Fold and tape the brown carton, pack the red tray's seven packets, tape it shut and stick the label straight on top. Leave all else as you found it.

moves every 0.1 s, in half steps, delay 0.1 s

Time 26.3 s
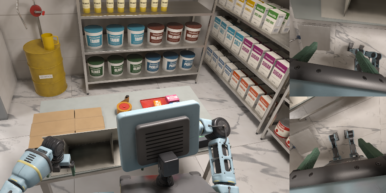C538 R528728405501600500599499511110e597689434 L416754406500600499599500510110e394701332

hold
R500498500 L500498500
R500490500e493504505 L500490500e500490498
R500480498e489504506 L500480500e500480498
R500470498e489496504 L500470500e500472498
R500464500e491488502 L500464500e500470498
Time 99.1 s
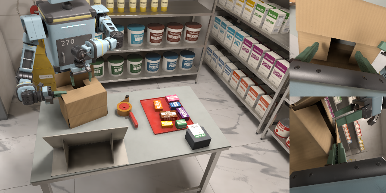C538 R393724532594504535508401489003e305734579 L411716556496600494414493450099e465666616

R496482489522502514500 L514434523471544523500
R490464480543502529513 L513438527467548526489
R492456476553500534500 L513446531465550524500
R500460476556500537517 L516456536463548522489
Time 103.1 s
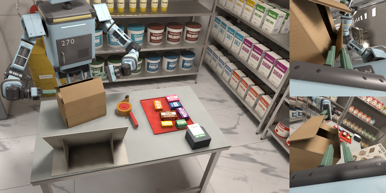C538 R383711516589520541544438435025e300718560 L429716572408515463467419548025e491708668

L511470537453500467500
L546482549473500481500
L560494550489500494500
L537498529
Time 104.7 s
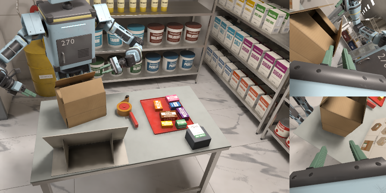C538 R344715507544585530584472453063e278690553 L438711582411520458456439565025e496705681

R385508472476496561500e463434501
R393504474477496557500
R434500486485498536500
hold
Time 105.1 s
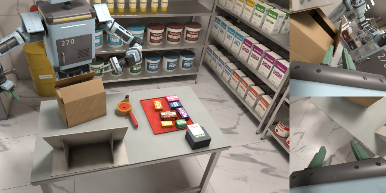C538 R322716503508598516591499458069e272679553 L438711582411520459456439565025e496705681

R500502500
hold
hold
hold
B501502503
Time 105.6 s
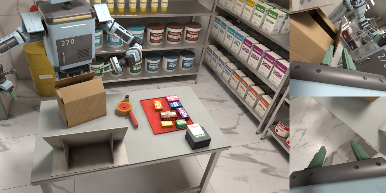C538 R322716503508598516591500458069e272679553 L438711582411520459456439565025e496705681

B503506512
B505513526
B507519539
B509525550
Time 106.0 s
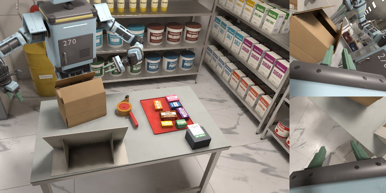C538 R338717501507598517593500464069e285679548 L447711588414520452451439562025e499705691

B511530559
L502500500 B511533565
B512535569
B512535569
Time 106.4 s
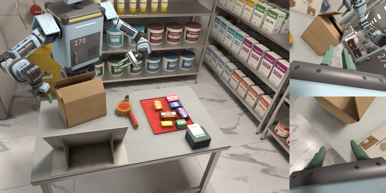C538 R383717501503598518598500483069e321679537 L474711608425520437440439551025e505705719

B512534567
B511531562
B509527555
B507522544
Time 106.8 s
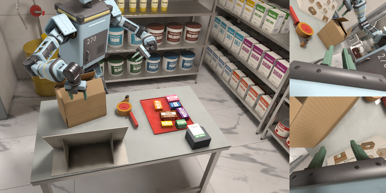C538 R426716511499598518600500502069e359679534 L496711633438520424432439539025e504705747

B506516532
B504509519
B503503509
B506498513
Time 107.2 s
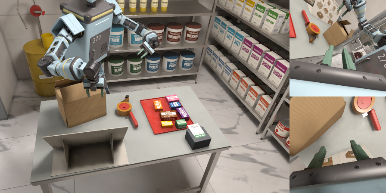C538 R441716516498598518600500508069e372679535 L502711642444520420429439535025e503705757

B514495529
B523493547
B529491558
B531490563
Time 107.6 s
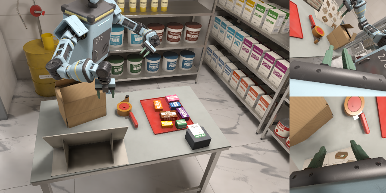C538 R466716515497598518598500521069e396679525 L511711648454520413425439525025e498705762

B531491562
B527492554
B519494539
B510497522
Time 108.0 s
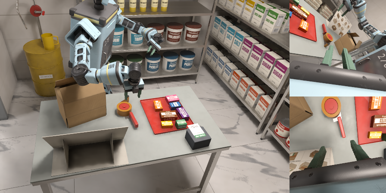C538 R501717518493598517593500536069e429679517 L524712657469520407422438513025e492705768

hold
hold
hold
hold
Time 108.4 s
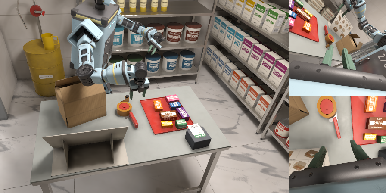C538 R502716519494598517593500537069e431679517 L523711658470520407422439512025e491705768

hold
hold
hold
R498548500
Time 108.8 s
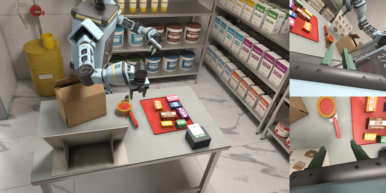C538 R502716519494598517593500537069e431679517 L524711658470520407422439512025e491705768

R500596500
R498618500
R498612498
R498612498
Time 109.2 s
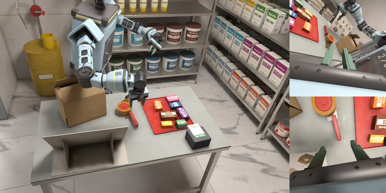C538 R502739519493598517593500537069e429685518 L524711658470520407422439512025e491705768

R498606500498500500500
R498566500
R500522500
hold
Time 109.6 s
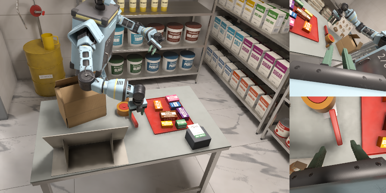C538 R502754519493598516593500537069e430690520 L524711658470520407422439512025e491705768

hold
hold
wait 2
R498498500
hold
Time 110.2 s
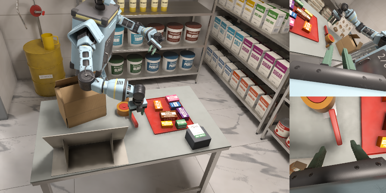C538 R501754519493598516593500537069e429690520 L524711658470520407422439512025e491705768

hold
hold
R493512517515498505497
R487524534530498512500
R484530542536500515500
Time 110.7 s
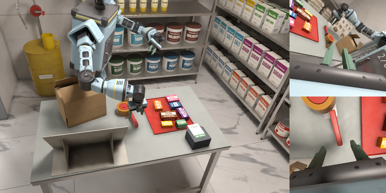C538 R500755522491597523592500538066e431692521 L524711658470520407422439512025e491705768

R484526542534500514495
R484526542534498514500
R484526542536498515497
R484526542536500515500
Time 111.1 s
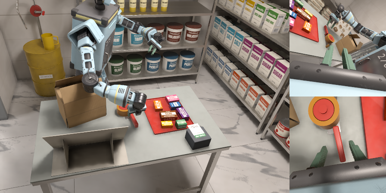C538 R497761531480586548592500538058e436699525 L524711658470520407422439512025e491705768

R484526540534500514500
R485528538530498514500
R487534534526498511500
R491548525517500507500
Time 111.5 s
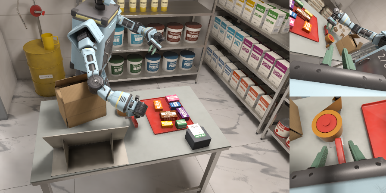C538 R494767539472569567592500539058e442705531 L524711658470520407422439512025e491705768

R495556517507500503497
R496538509
hold
hold
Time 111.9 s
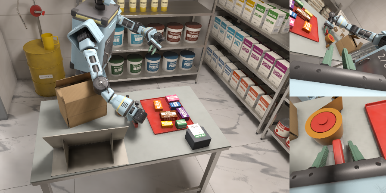C538 R492776542470564571592500539055e446709535 L524711658470520407422439512025e491705768

hold
hold
R500506500500500500484
R500512502500500500460
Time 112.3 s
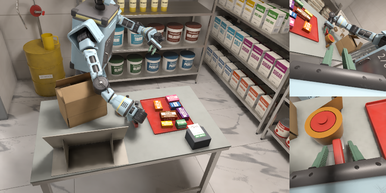C538 R492776542470564570592500539053e446709535 L524711658470520407422439512025e491705768

R500510502500500500460
R500504500500500500461
R500500500
hold
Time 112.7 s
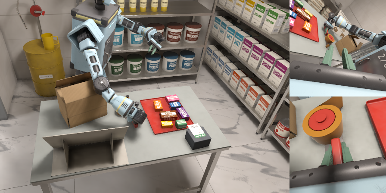C538 R492777542470564570592500539022e447709536 L524711658470520407422439512025e491705768

hold
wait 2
R500452500 L506504448512508478528
R500402502 L514508395525516456540
R498378498 L530500373530510447540
